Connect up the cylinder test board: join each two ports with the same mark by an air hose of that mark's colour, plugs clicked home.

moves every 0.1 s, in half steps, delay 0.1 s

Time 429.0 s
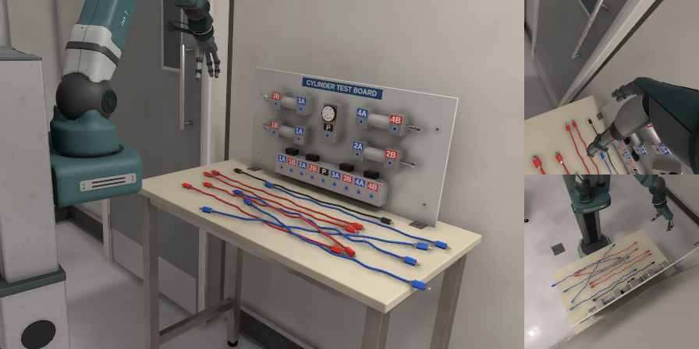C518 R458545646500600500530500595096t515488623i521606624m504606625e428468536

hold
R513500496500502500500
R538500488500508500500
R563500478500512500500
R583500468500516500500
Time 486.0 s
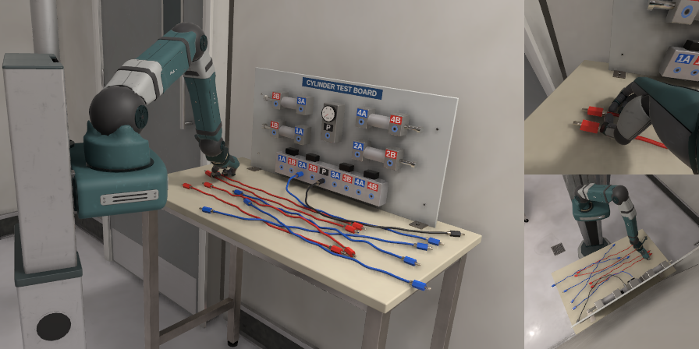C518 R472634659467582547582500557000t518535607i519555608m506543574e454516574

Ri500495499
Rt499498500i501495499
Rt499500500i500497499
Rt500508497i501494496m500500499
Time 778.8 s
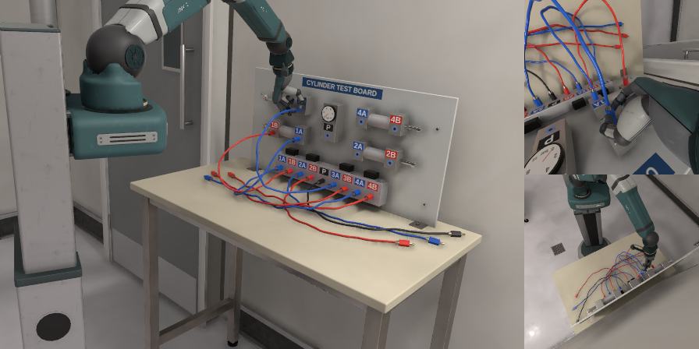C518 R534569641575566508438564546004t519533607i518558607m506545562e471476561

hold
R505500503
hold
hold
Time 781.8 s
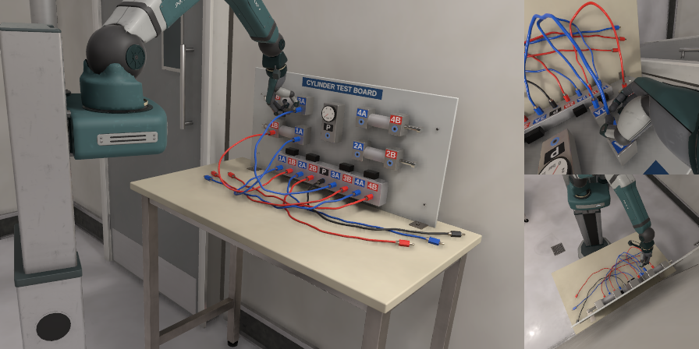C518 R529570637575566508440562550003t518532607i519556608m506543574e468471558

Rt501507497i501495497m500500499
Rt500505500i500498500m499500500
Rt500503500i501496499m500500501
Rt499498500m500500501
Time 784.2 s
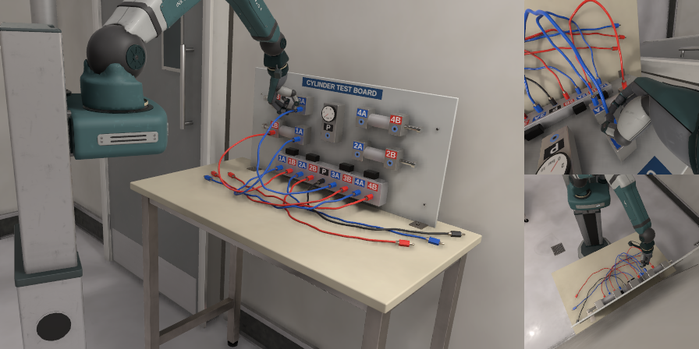C518 R531569638575566508440562551000t518535607i519550608m506545563e468471558

hold
Rt502519487i504486487m500500502
Rt500505496i500503496m500499504
Rt499493498i498516499m500499509
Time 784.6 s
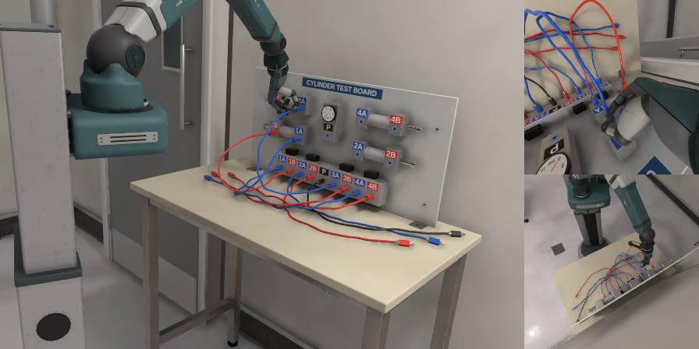C518 R531569638575566508440562551000t518536607i519551608m506545564e468471558

Rt499491499i498517500m500499506
Rt500487501i498515501
Rt500494501i499506500m500500502
Ri500501500m500500504
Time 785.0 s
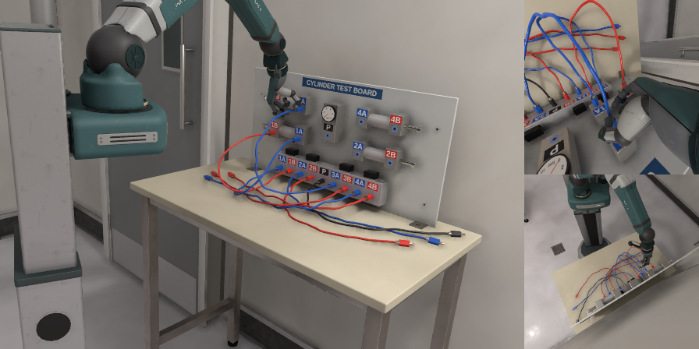C518 R530569638575566508440562550015t517526606i517568607m506544570e468471558

R498498500t500501500
R481484495500498500500
R462468486500496500500i500499500
R447456466500496500500
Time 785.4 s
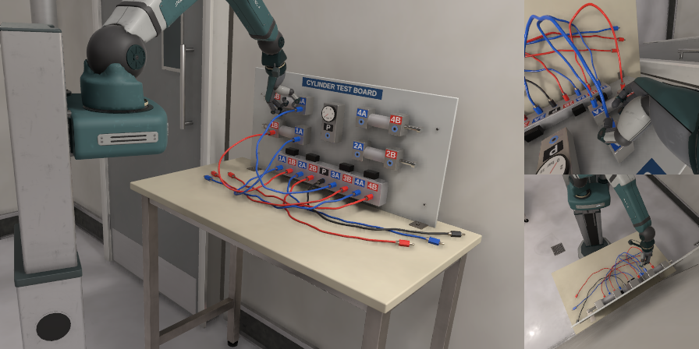C518 R528567637575566509440562550015t517526606i517568607m506543574e467469557

R440458443502498500500
R442474419504504501500
R448492404506510501500
R454506397508514502500
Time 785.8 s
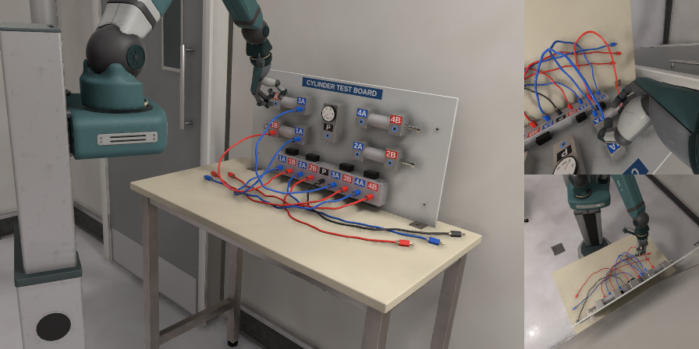C518 R516560624575565510440561552014t517526606i517568607m506543574e459456548

R456514396510516502500
R461518395510518502500
R467520393510518502500
R484526393510524501500
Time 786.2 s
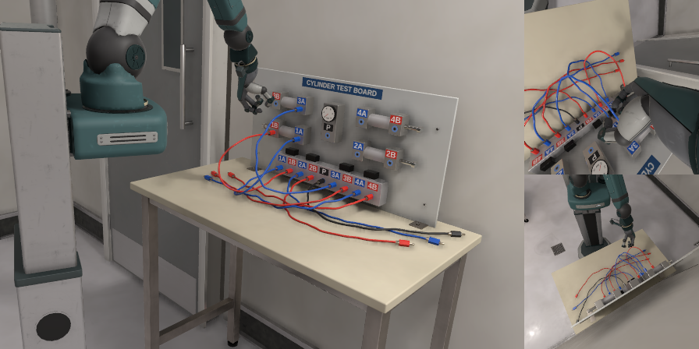C518 R507563602575566506446556563014t517526606i517568607m506543574e453446535

R504530396512528501500
R529534404512534501500
R549534411512536501500
R566536420510538501500
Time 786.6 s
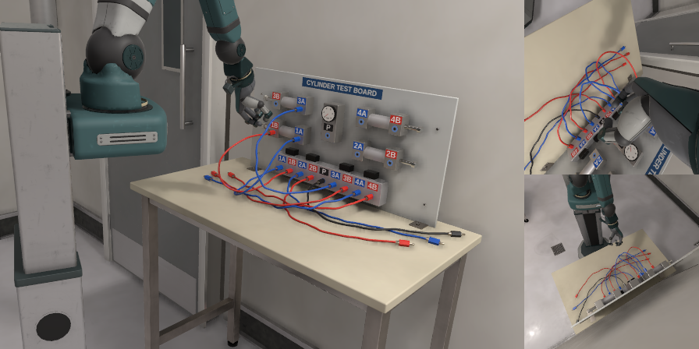C518 R509570581575566496461549578014t517526606i517568607m506543574e453443528

R576538427510538501500
R582538430510538501500
R586538431511538499500
R586538429511536497500
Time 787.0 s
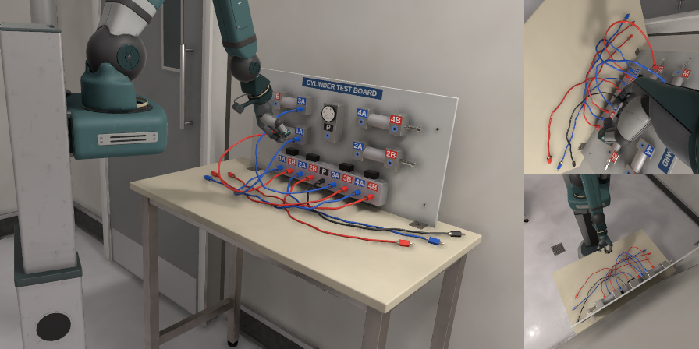C518 R524577566571567481484542589014t517526606i517568607m506543574e464447528

R587538427511536497500
R587536427511536497500
R586538429511534497500
R588538430512534495500
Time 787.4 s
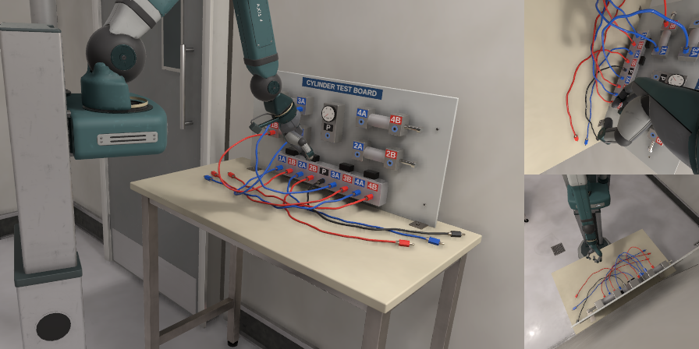C518 R539584553567568470505535593014t517526606i517568607m506543574e477454526

R590538432512532495500
R591538441512530495500
R599540453512528495500
R604540473514522493500
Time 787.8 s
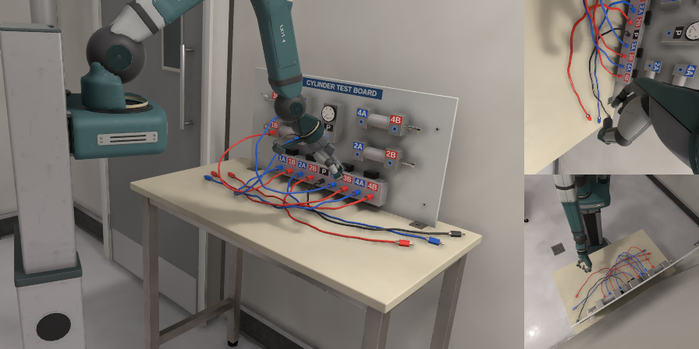C518 R559594538560570461531525592014t517526606i517568607m506543574e490464522

R607538494514518493500
R608536515512514493500
R606534529512510495500
R604532537512508495500
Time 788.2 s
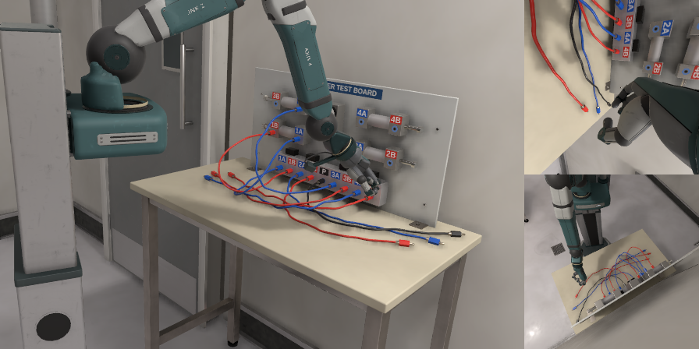C518 R581602538557571460543515589014t517526606i517568607m506543574e501477520

R603532543512508493500
R602534545512506493500
R599536548512506493500
R592540550512504495500
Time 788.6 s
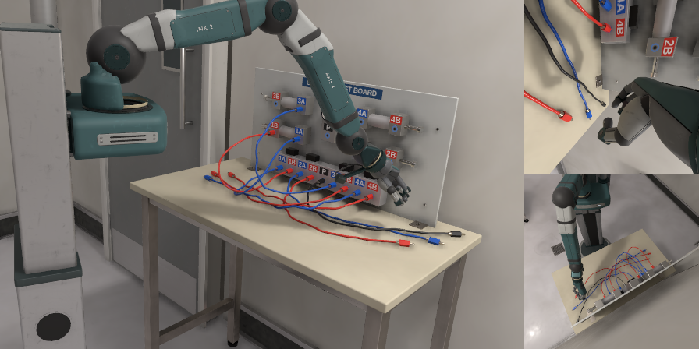C518 R600608544558572462548507587014t517526606i517568607m506543574e508494522

R582542550509502496500
R562542547
R542538539503498497500
R520524526
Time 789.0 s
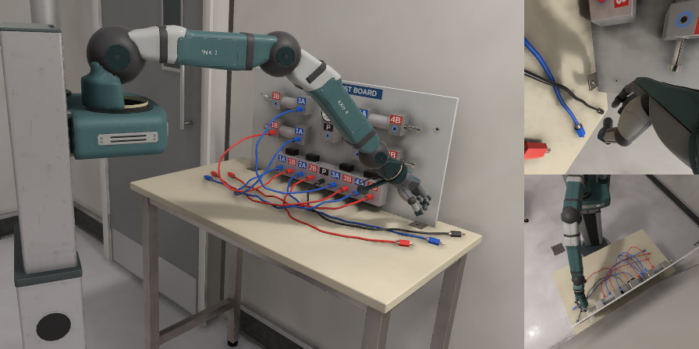C518 R618618554558574465551501586014t517526606i517568607m506543574e511517525

hold
hold
hold
hold
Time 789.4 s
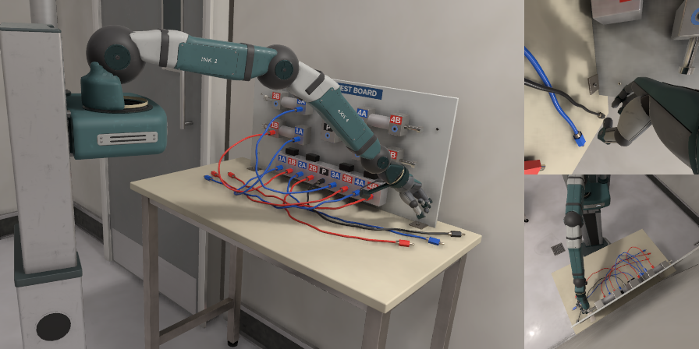C518 R620620556559573466550500587014t517526606i517568607m506543574e511524526

hold
R501516502
R503532503
R502544500
R502542500
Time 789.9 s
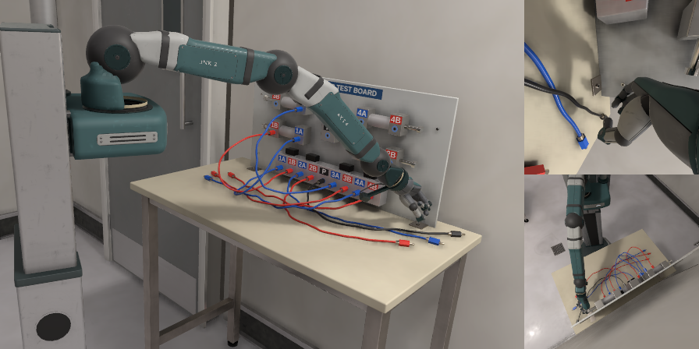C518 R620623556559573466550500587014t517526606i517568607m506543574e511528526

R500538500
R500534502
R500526502
R500520500
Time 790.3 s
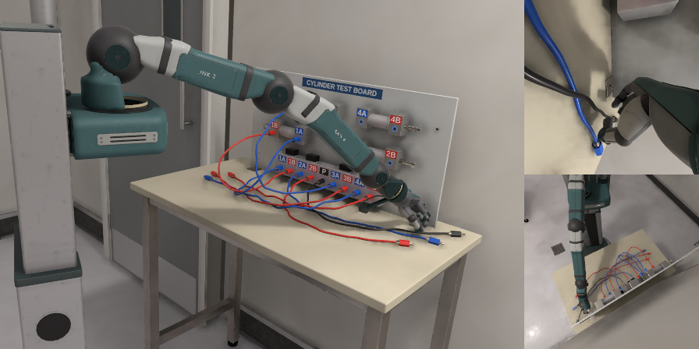C518 R621631556559573466550500587014t517526606i517568607m506543574e509539525

hold
hold
hold
hold
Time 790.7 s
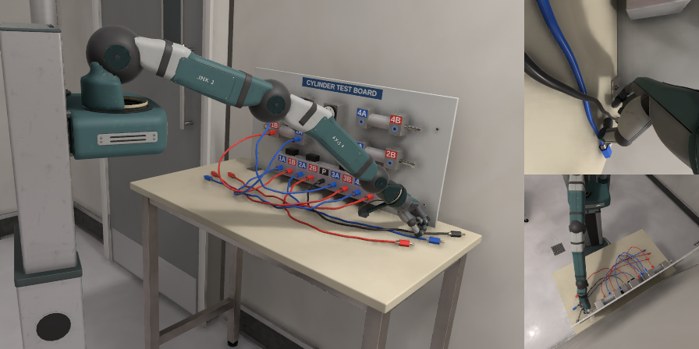C518 R621633556559573466550500587014t517526606i517568607m506543574e508543525

hold
R500504502t501504500i501495500
hold
R500504502
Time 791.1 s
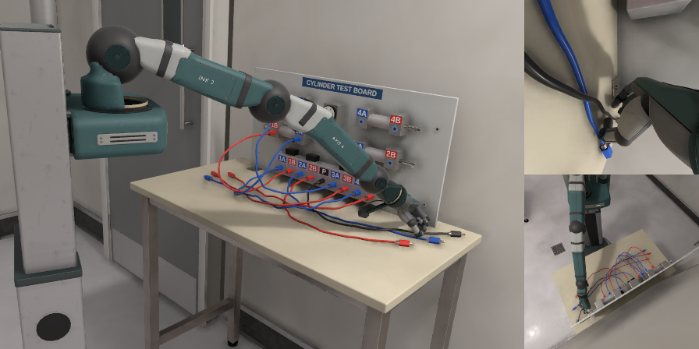C518 R621633556559573466550500587013t517527606i517567607m506543574e508543525

Rt501504500i500495500
hold
Ri500495501
Rt501503500i501495501
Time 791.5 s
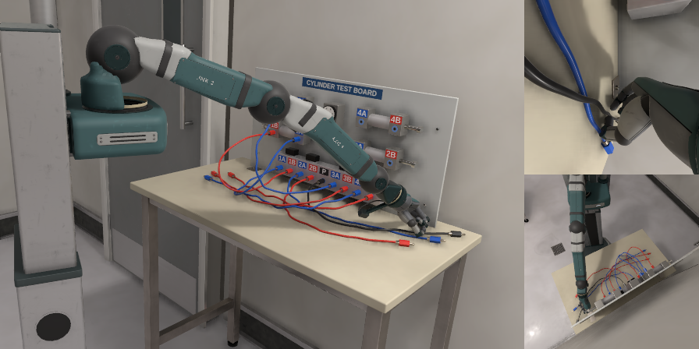C518 R621634556559573466550500587006t517530607i518560608m506543574e508544525

Rt501503500i501495500
R500498500t501504500i501495500
R498490500t500504500i500495500
R500478500t500504500i500495500
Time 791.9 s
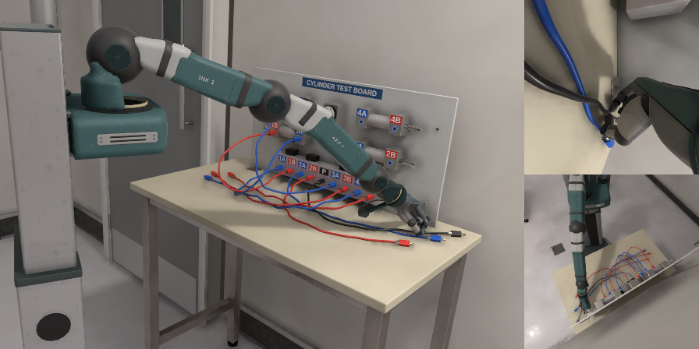C518 R621633556559573466550500587001t517533607i519555608m506543574e508543525

R502472500i500495499
R500482500t500504499i501494498
Rt500505499
Rt500505497i501494496
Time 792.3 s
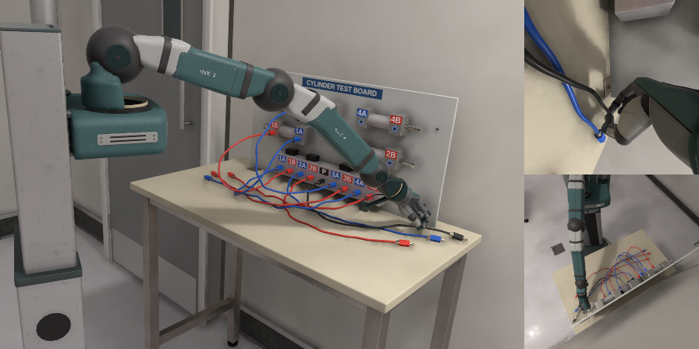C518 R621629556559573466550500587000t517536608i519552609m506543574e510537525

Rt502515491i503486489m500500497
Rt503523483i505479481
Rt504525481i506477479m500500497
Rt504525482m500500497
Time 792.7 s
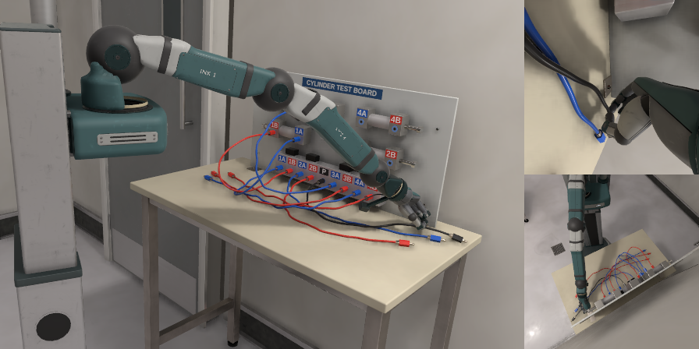C518 R621629556559573466550500587000t518537607i519552609m507544572e510537525

Rm500500497
R494490492m500500497
R482480481m500500497
R465472466500504502500m500500497
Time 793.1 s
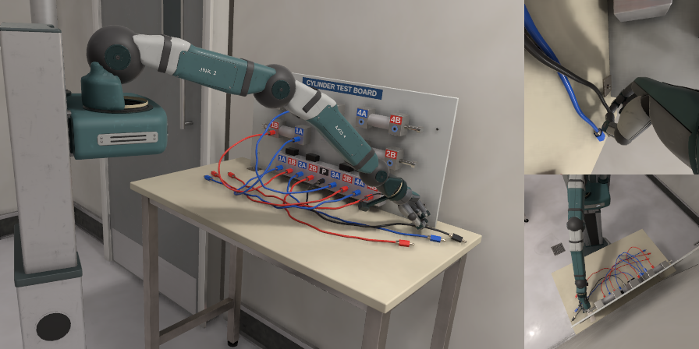C518 R620628555559573466550499587000t518537607i519552609m507544568e510535525

R451474457501506502500m500500497
R441478450501506502500m500500497
R433488446501506504500
R429494445501508504500m500501498
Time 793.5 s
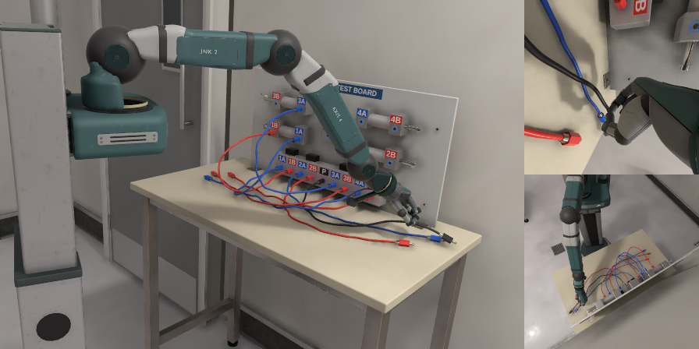C518 R609623547558574465553499585000t518537607i519552609m507544565e512516524

R429498445503508505500
R429502447503508505500
R426506448503508505500
R424508452501508504500
